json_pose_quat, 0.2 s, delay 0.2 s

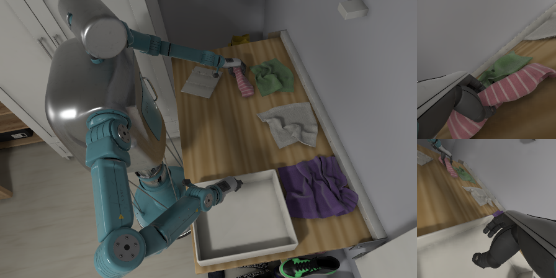R 340 -318 936, 1 10 -99, 91 42 5, 50, tips 15 14 124, 21 79 125, 4 80 125. L 557 374 805, 31 -1 -95, -95 -11 -31, 15, tips 15 -33 124, 21 -63 125, 4 -63 125. Base. Camera 305 -713 1915, 1 55 -84, 98 -18 -11
{"right": {"position": [0.340, -0.318, 0.936], "rotation": [0.023, -0.537, -0.842, -0.045], "gripper": 0.050, "thumb": [0.015, 0.014, 0.124], "index": [0.021, 0.079, 0.125], "middle": [0.004, 0.080, 0.125]}, "left": {"position": [0.557, 0.374, 0.805], "rotation": [0.099, -0.736, 0.658, -0.122], "gripper": 0.015, "thumb": [0.015, -0.033, 0.124], "index": [0.021, -0.063, 0.125], "middle": [0.004, -0.063, 0.125]}, "base": [0.000, 0.000, 0.000]}

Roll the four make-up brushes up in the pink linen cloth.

{"right": {"gripper": 0.051, "index": [0.021, 0.080, 0.125]}, "left": {"rotation": [0.094, -0.739, 0.657, -0.116], "gripper": 0.032, "thumb": [0.015, -0.023, 0.124], "index": [0.021, -0.069, 0.125], "middle": [0.004, -0.069, 0.125]}}
